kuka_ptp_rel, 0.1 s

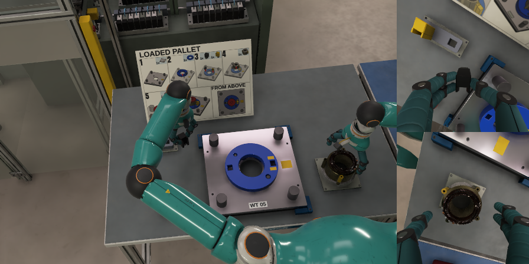R joints 109 68 -60 125 104 -96 59, 397 -137 126, 3 2 -100, 90 42 4, 114, tips 0 -66 146, 12 65 147, -12 65 146. L joints 116 85 -84 86 -77 93 -37, 539 390 122, -2 5 -100, 44 -89 -5, 20, tips 0 19 145, 12 -18 146, -12 -17 146. Torso joints 404. Base. Camera -207 332 1233, 56 0 -83, -9 -99 -6

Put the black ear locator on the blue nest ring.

R: PTP_REL {A1 -0.02, A2 0.01, A3 -0.01, A4 -0.03, A5 -0.01, A6 0.01, A7 -0.05}
L: PTP_REL {A1 0.40, A2 0.03, A3 0.23, A4 3.09, A5 0.89, A6 0.21, A7 9.64}
L: GRIP(5.1)
